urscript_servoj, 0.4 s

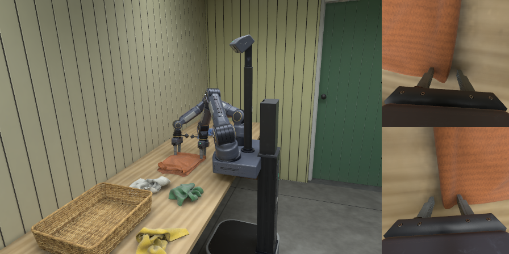R joints 20 69 36 77 -60 55 -142, 562 -131 823, 0 14 -99, -1 99 14, 56. L joints -62 75 -19 90 2 39 52, 341 -126 823, 0 14 -99, 1 -99 -14, 57. Torso joints 571. Base. Camera -407 1658 1612, 41 -87 -28, -91 -41 -5
servoj([0.3413, 1.2052, 0.6265, 1.3521, -1.0396, 0.9680, -2.4847]) # right
rq_move(126) # right
servoj([-1.0798, 1.3011, -0.3244, 1.5712, 0.0325, 0.6878, 0.9028]) # left
rq_move(123) # left
set_torso([0.571])
set_base([0.000, 0.000, 0.0000])

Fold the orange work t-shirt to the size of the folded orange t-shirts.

servoj([0.3401, 1.2134, 0.6212, 1.3506, -1.0439, 0.9610, -2.4816]) # right
servoj([-1.0758, 1.3110, -0.3234, 1.5670, 0.0329, 0.6817, 0.9023]) # left
